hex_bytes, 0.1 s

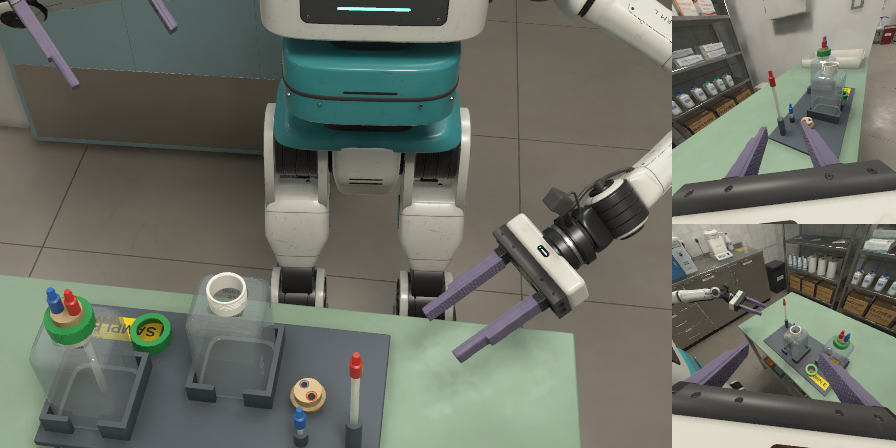R -265 681 877, 54 62 -57, -82 21 -54, 128. L 143 920 624, -81 41 -43, -46 1 89, 60. Camera 1088, 0 75 66, 100 0 0

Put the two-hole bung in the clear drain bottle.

8008008008008008000007D086990B7B57C9822881
